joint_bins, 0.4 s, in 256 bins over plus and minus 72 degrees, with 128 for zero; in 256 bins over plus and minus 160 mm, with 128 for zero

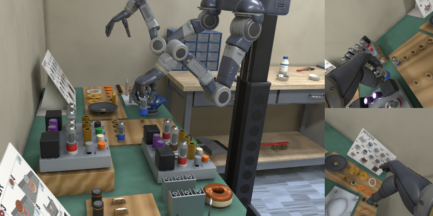R joints 11 63 24 89 -4 -115 -32, 541 -377 375, 0 0 -100, 100 0 0, 96, tips 15 -12 123, 21 106 124, 4 106 125, -13 107 122, -28 104 102. L joints 14 25 2 102 11 -92 -16, 520 281 199, 1 0 -100, -100 5 -1, 22, tips 15 -29 124, 24 -66 125, 6 -66 125, -10 -42 56, -22 -41 51. Torso joints 694. Base. Camera 774 1481 595, -25 -91 -33, -97 25 6

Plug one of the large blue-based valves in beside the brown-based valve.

128 128 128 128 128 128 128 255 128 128 128 128 128 128 128 128 128 128 128 128 128 128 128 152 140 138 122 151 105 89 20 126 135 132 129 124 129 128 124 130 127 127 127 128 128 128 128 128 128 128
